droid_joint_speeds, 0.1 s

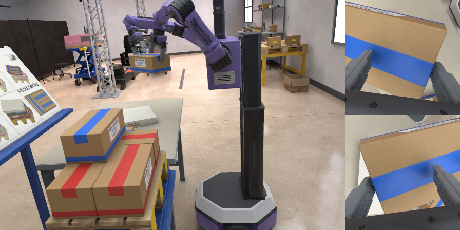R joints 125 26 67 61 9 -132 38, 541 -156 407, -26 24 -94, -67 65 35, 94. L joints 150 21 66 105 -24 -75 137, 416 -32 405, 25 -24 -94, -67 66 -35, 94. Torso joints 711. Base. Camera 123 1539 565, 14 -94 -32, -99 -12 -9

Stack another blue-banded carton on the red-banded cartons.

[-0.02, -0.02, 0.00, -0.05, 0.01, -0.02, -0.01, 0.00, -0.02, -0.01, -0.01, -0.03, 0.00, 0.00, -0.01, 0.00, 0.000, -0.148, 0.003, -0.48]
